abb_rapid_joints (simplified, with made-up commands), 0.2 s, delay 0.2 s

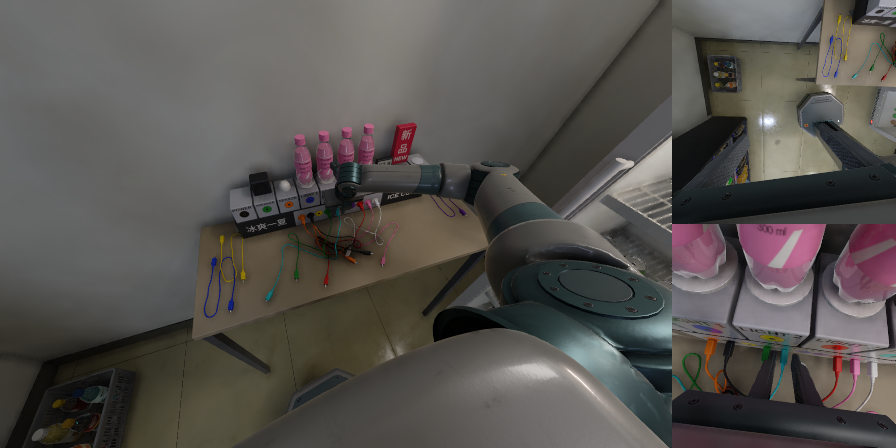R joints 60 51 -77 108 46 -76 68, 649 -306 60, 40 -6 -91, -15 -99 0, 27. L joints -3 122 21 105 -50 100 -154, 405 477 505, -12 -4 -99, 3 -100 3, 128. Torso joints 813. Base. Head -27 50. Camera 123 -34 684, 58 -29 -76, -45 -89 0
T_ROB_R: MoveAbsJ [59.7,50.6,-76.8,107.9,46.4,-75.9,68.4], v10, fine, tool0;
T_ROB_R: g_MoveTo 26.7;
T_ROB_L: MoveAbsJ [-3.5,122.2,20.6,105.3,-50.1,100.4,-154.1], v10, fine, tool0;
T_ROB_L: g_MoveTo 128.0;
Set_torso [812.8];
Set_base [0.0,0.0,0.0];
Set_head [-26.6,49.7];

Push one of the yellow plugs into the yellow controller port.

T_ROB_R: MoveAbsJ [62.6,48.6,-77.1,113.0,47.4,-82.2,73.4], v150, fine, tool0;
T_ROB_L: MoveAbsJ [-3.5,122.1,20.6,105.2,-50.1,100.4,-154.1], v10, fine, tool0;
Set_base [0.1,0.0,0.0];
